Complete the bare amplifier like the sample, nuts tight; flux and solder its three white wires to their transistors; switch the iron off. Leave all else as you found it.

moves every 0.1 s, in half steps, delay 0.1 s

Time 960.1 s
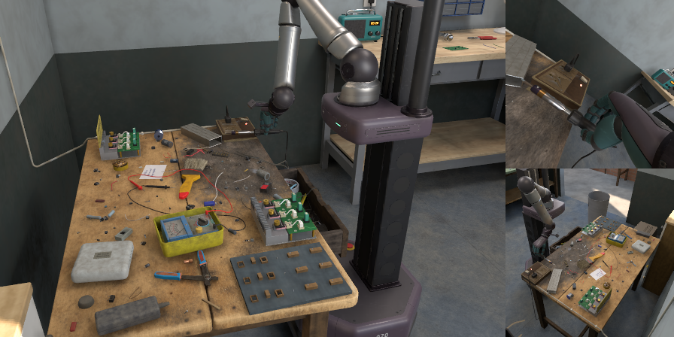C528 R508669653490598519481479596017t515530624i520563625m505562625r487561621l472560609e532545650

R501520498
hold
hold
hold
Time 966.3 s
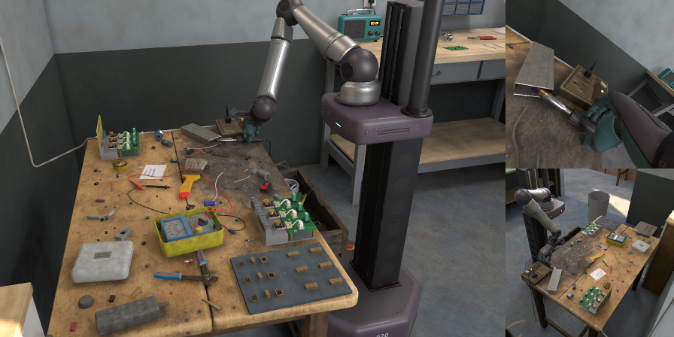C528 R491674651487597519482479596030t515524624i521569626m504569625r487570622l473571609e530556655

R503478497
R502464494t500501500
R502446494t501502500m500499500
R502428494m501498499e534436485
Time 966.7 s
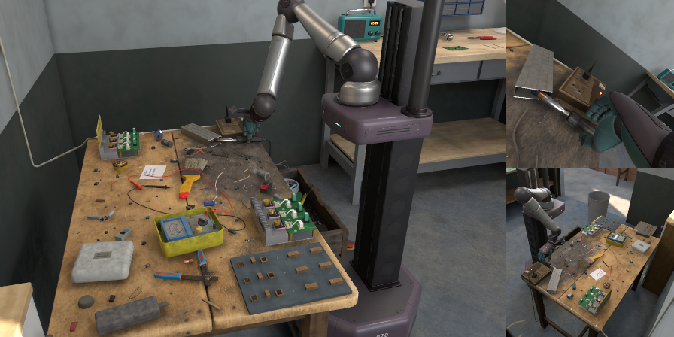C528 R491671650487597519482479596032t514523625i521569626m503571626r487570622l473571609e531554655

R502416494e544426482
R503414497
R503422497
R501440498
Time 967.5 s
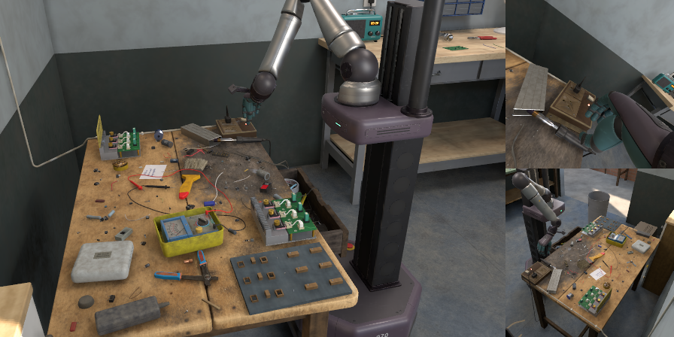C528 R491652649487597519482479596030t515524625i521569626m504569625r487570622l473571609e541536649

hold
hold
Rt502501500i501502500
Rt523512498i501515501m500509503r500503500
Rt544531488i503546493m499531504r499516502l497508500
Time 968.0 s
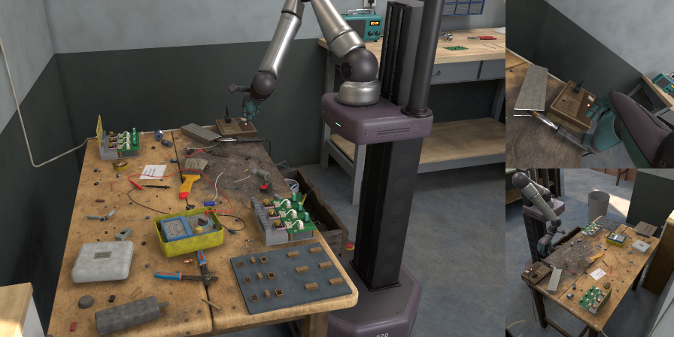C528 R491652649487597519482479596031t522527625i521574626m504572626r487571622l473571609e542536649

Rt547549472i504557482m500560494r497547495l493523496
Rt525558459i504551474m500568477r496561483l489539486
Rt496551460i503527481m501544478r497548479l491537481
Rt487530476m501522482l496523485
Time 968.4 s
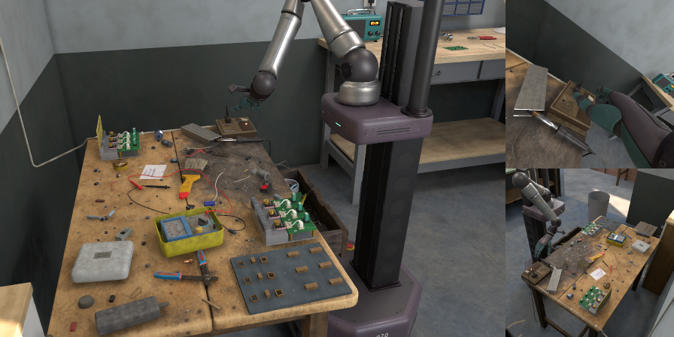C528 R491652649487597519482479596036t568590584i526638603m504645611r483632609l462610597e542536649

Rt492512490i500501499m500506493
Rt499496503i495484514m499487509r500497503l500502498
Rt496481512i491451527m499438520r501467516l501485509
Rt486467513i492424522m501403492r505419505l507448512
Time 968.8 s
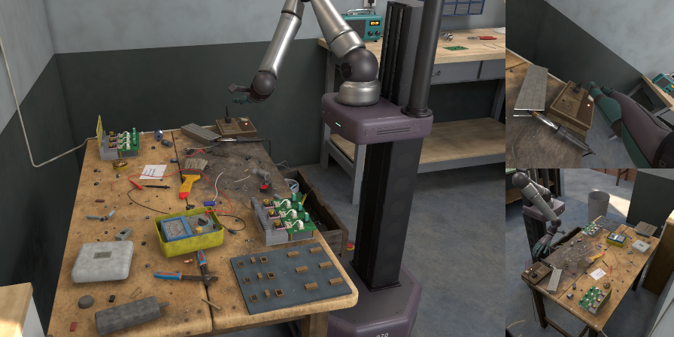C528 R491652649487597519482479596021t559599578i523630610m504640613r483636607l461618591e542536649

Rt473459504i497428508m503417458r507411464l514426486
Rt471462494i500458498m501459453r505443447l513442461
Rt480476493i500487497r502483464l512476461
Rt490488496i500497499m500499492
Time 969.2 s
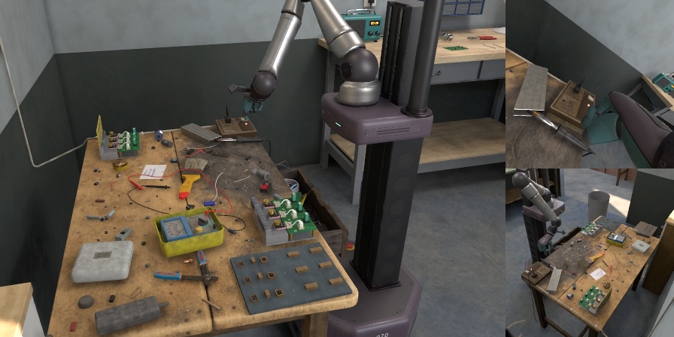C528 R491652649487597519482479596000t530553584i517551626m506544579r490540574l476539572e542536649

Rt495497498i499500500m500500497r500500495l501500494
R502496504500498500500t497497499i500496499l500500497
R502492510498496499500
R502488523497490497500i500498499
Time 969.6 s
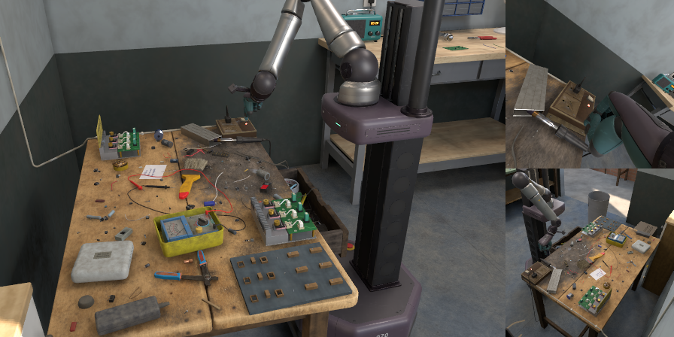C528 R491652650487597519482479596000t522545581i517550625m506544574r490540566l478539560e542536649

R499482541495480496500i500499500
R497478566494468495500
R496474591491456492500e600460506
R495476611488448490500
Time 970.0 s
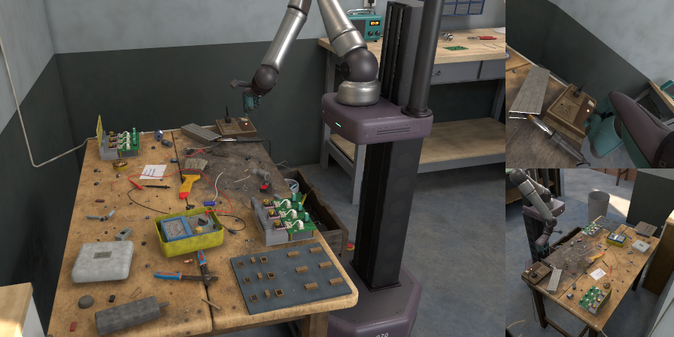C528 R491649658488598514468483593000t522545581i517548625m506544574r490540566l478539559e552530650

R496484625488442487500
R495492632489438485500
R495502632492436485500
R496512625493440486500
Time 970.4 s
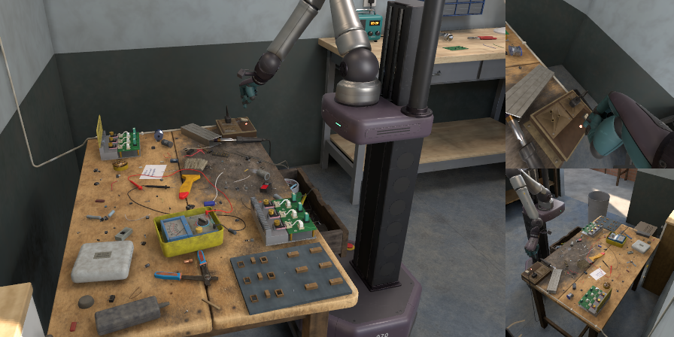C528 R490648677493600504440493579000t522545581i517548625m506544574r490540566l478539559e564527651

R496522610493446489500
R496528588495456490500
R495530561497470495500
R497530537498480496500
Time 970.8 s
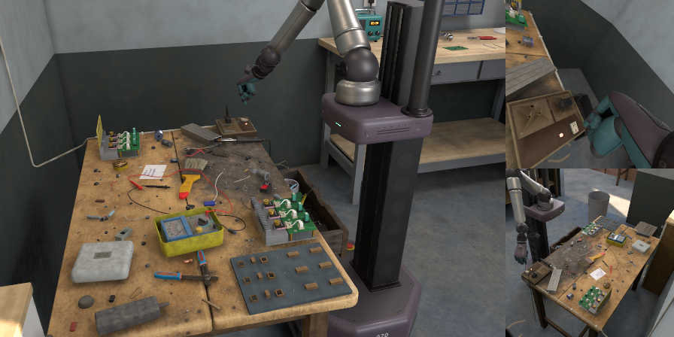C528 R489651691499600500422499563000t522545581i517548625m506544574r490540566l478539559e562529652

R499524520
R501516508
R502508501
hold
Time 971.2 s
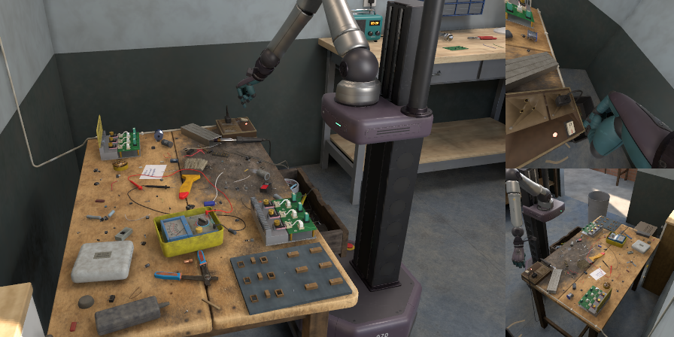C528 R489655695500600499418500558000t522545581i517548625m506544574r490540566l478539559e559533654

hold
hold
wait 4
R497506495
R493514489
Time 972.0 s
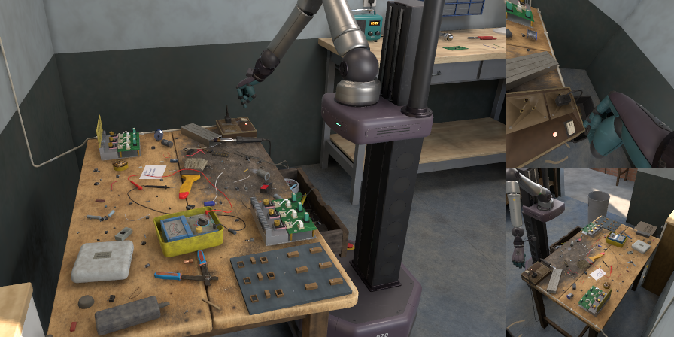C528 R489655695500600500419500558000t522545581i517548625m506544574r490540566l478539559e559533655

R486528483
R484540479
R486546480
R489544485e506544534
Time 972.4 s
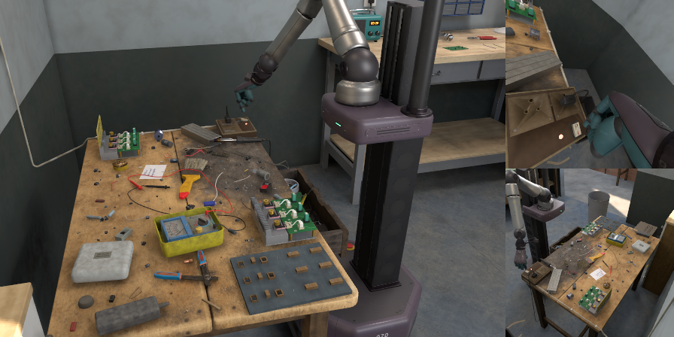C528 R487660693500600499418500558000t522545581i517548625m506544574r490540566l478539559e560536658

R494536492
R497528495
R500522497
R501520498
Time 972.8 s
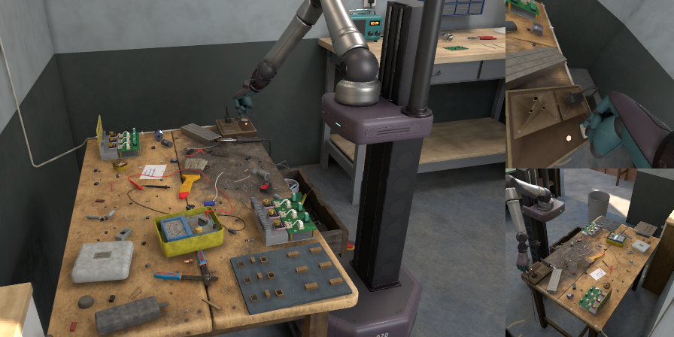C528 R485666692500600500419500558000t522545581i517547624m506544574r490540566l478539559e561543663

R503522497
R504522498
R504518495i500501500
R504520495
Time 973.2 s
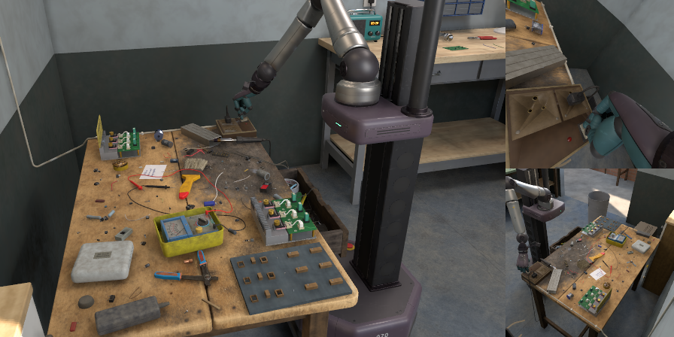C528 R485667692499600500419499558000t522544581i518545624m506544574r490540566l478539559e561545664

Ri500501500
hold
Ri499503501
Ri499504502
hold
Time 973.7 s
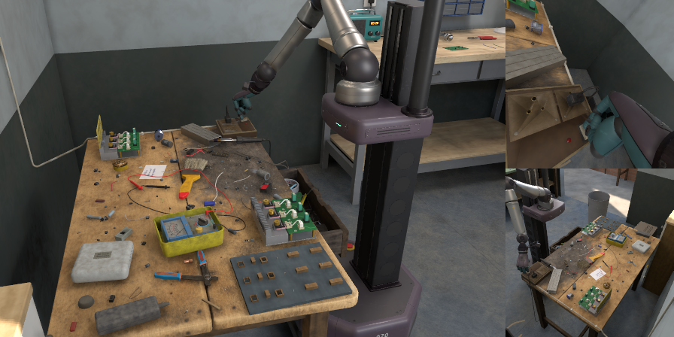C528 R485667692499600501419499558000t522544581i518545623m506544574r490540566l478539559e561546665

Ri499503501
Ri499505502
R507514495
R507508495
R504498495i499506502
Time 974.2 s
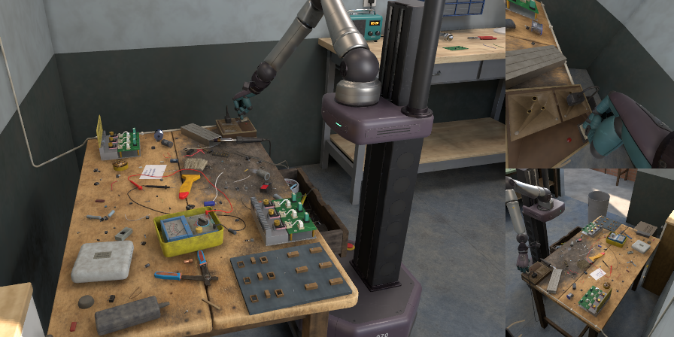C528 R485667692499600500419499558000t521544581i518545623m506544574r490540566l478539559e561545665

R503484497i499506502
R505464497i499506502
R507442495
R516424487i500498500
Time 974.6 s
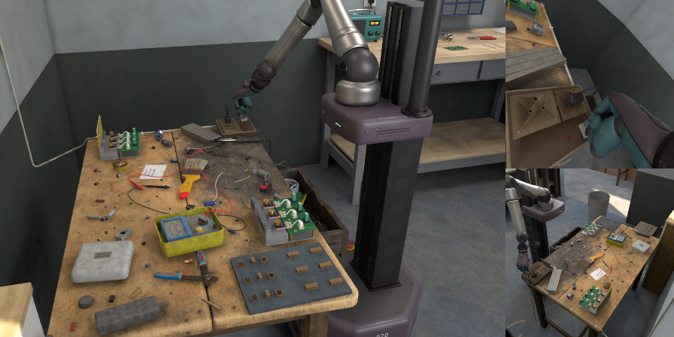C528 R485665692500600500419500558000t521544581i517551626m506544574r490540566l478539559e560543663

R527414481i501497499
R537408471
R547404466i500499500
R548408465i500499500
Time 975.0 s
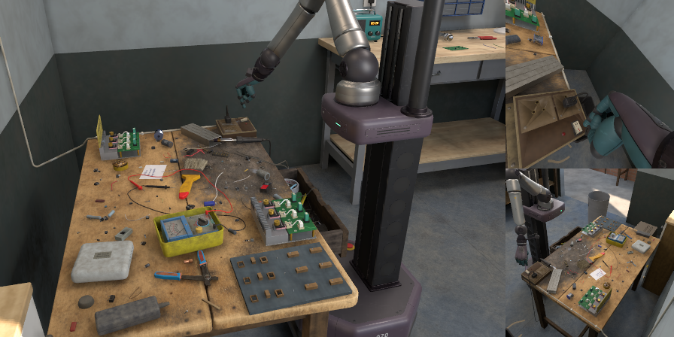C528 R490650688500600500419500558000t521544581i517549625m506544574r490540566l478539559e562528650

R546418468
R535438475
R524456481
R515476489
